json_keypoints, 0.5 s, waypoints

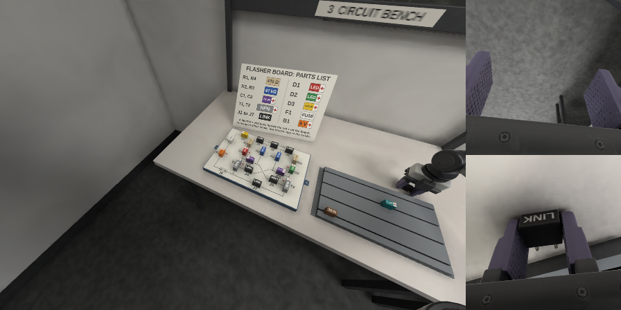R 189 -768 -5, -1 0 -100, -92 -40 1, 36. L 526 452 263, 0 0 -100, 64 -77 0, 94. Base. Head -25 52. Camera 228 -32 553, 56 -26 -79, -42 -91 0
{"right": {"points": [189.7, -767.1, 115.1, 214.7, -756.4, -5.1, 163.3, -778.7, -4.7]}, "left": {"points": [525.4, 451.8, 383.4, 562.4, 408.2, 263.4, 489.3, 495.8, 263.3]}, "base": [0.0, 0.0, 0.000], "head": [-0.435, 0.906]}

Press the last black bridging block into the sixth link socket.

{"right": {"points": [189.3, -767.3, 133.1, 217.4, -755.3, 13.0, 160.6, -779.8, 13.1]}, "left": {"points": [525.9, 451.9, 384.3, 562.8, 408.4, 264.4, 489.8, 495.9, 264.2]}}
